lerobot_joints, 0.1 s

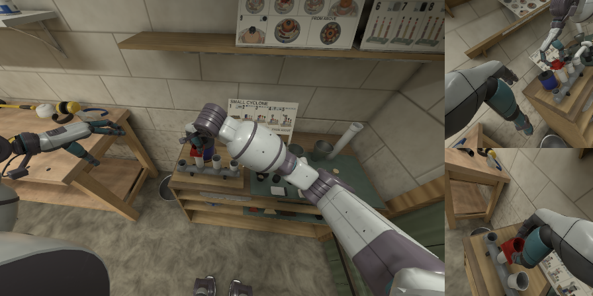R joints 58 16 -62 114 31 -86 37, 556 175 246, 1 2 -100, 79 61 2, 37, tips 21 29 152, 30 88 154, 6 87 153. L joints -13 41 46 126 87 -69 -29, 442 481 334, 36 -20 -91, -79 45 -41, 119, tips 21 14 152, 30 -130 154, 6 -130 154. Torso joints 557. Base. Camera 118 7 755, 65 7 -75, 11 -99 0
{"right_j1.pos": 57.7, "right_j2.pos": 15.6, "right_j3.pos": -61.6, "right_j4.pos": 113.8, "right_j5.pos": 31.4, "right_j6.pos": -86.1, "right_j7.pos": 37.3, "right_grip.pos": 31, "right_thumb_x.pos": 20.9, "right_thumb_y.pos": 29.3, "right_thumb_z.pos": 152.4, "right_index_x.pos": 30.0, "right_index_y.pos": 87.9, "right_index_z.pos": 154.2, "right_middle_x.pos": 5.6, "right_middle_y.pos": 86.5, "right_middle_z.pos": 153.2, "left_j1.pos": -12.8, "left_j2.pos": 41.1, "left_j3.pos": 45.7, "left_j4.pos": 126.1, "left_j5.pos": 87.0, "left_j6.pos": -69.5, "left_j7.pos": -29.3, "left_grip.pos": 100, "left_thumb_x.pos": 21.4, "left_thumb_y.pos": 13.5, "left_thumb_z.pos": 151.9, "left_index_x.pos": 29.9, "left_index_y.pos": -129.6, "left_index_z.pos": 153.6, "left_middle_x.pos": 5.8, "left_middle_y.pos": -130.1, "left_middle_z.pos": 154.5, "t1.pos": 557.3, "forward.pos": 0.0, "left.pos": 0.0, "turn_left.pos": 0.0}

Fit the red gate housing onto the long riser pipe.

{"right_j1.pos": 57.9, "right_j2.pos": 15.5, "right_j3.pos": -61.5, "right_j4.pos": 114.0, "right_j5.pos": 31.4, "right_j6.pos": -86.5, "right_j7.pos": 37.3, "right_grip.pos": 19, "right_thumb_x.pos": 25.1, "right_thumb_y.pos": 64.1, "right_thumb_z.pos": 141.4, "right_index_x.pos": 29.3, "right_index_y.pos": 63.8, "right_index_z.pos": 147.3, "right_middle_x.pos": 6.4, "right_middle_y.pos": 75.6, "right_middle_z.pos": 150.2, "left_j1.pos": -12.6, "left_j2.pos": 41.2, "left_j3.pos": 46.0, "left_j4.pos": 126.2, "left_j5.pos": 87.2, "left_j6.pos": -69.5, "left_j7.pos": -29.2, "left_grip.pos": 100, "left_thumb_x.pos": 21.4, "left_thumb_y.pos": 13.5, "left_thumb_z.pos": 151.9, "left_index_x.pos": 30.0, "left_index_y.pos": -129.6, "left_index_z.pos": 153.6, "left_middle_x.pos": 5.8, "left_middle_y.pos": -130.1, "left_middle_z.pos": 154.5, "t1.pos": 556.4, "forward.pos": 0.0, "left.pos": 0.1, "turn_left.pos": 0.0}
